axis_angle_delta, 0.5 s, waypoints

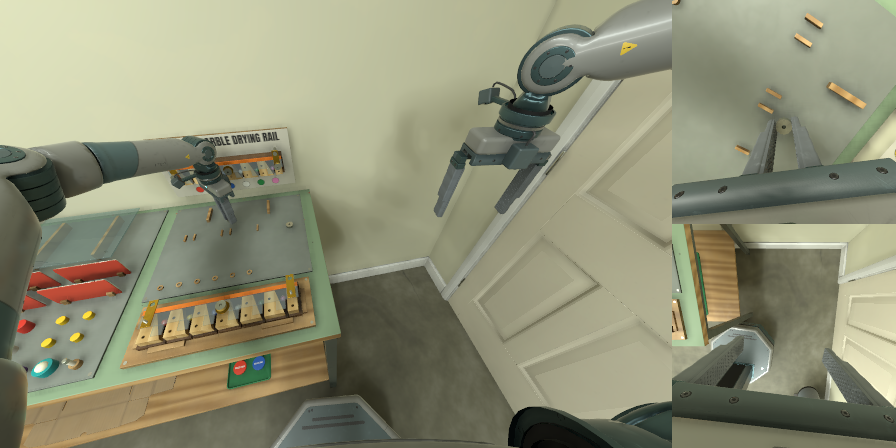R 475 -322 277, 0 0 -100, 0 -100 0, 128. L 739 332 37, 1 0 -100, 69 72 0, 24. Base. Camera 137 -6 598, 69 -5 -72, -7 -100 0

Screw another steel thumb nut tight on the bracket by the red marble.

right position: -0.1 0.0 0.0; rotation: -0.37 -0.93 -0.01 0.1
left position: -9.8 2.8 2.8; rotation: 0.00 0.00 1.00 42.6; gripper: 0.0
base: 0.0 0.0 0.0
